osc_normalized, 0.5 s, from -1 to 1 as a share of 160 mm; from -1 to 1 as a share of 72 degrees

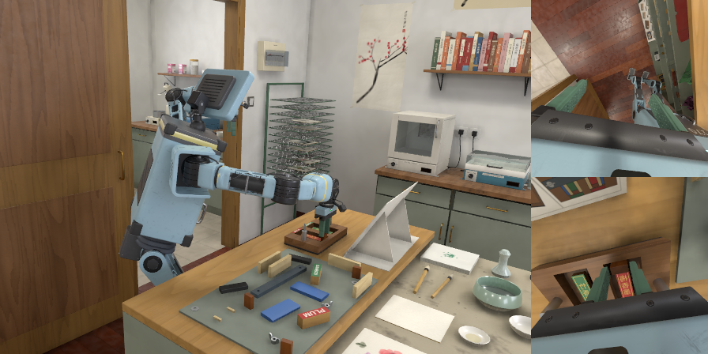R 582 -248 68, 0 0 -100, -79 -61 0, 36. L 305 373 402, 0 0 -100, 0 -100 0, 110. Base. Camera -164 -1739 742, 29 92 -26, 96 -29 4

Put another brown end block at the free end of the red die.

[0.001, 0.000, 0.416, 0.000, 0.000, 0.000, 0.35, 0.000, 0.000, 0.000, 0.000, 0.000, 0.000, -1.00, 0.000, 0.000, 0.000]
